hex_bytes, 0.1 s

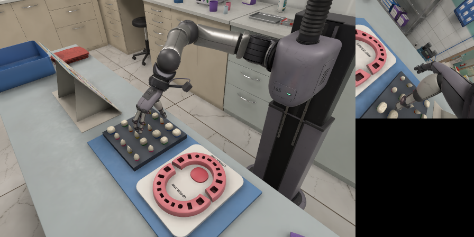R -106 480 562, 1 100 0, -77 1 -64, 81, tips 13 -11 103, 20 89 104, 5 90 105, -8 34 55. Base. Camera 645, -3 64 77, 100 5 0

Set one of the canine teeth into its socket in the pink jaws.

7FC801808800800800000800800800800800800800800800800800800800800800
